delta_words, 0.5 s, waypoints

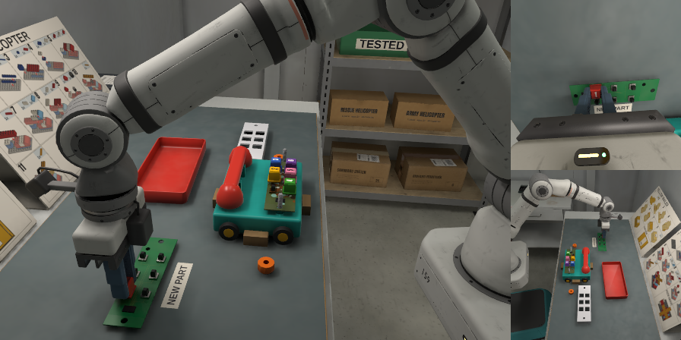R -169 420 430, 1 100 0, 10 0 99, 18. Camera 464, 1 49 87, 100 -2 0

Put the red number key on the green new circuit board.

R up 2 ccw 1 open 15
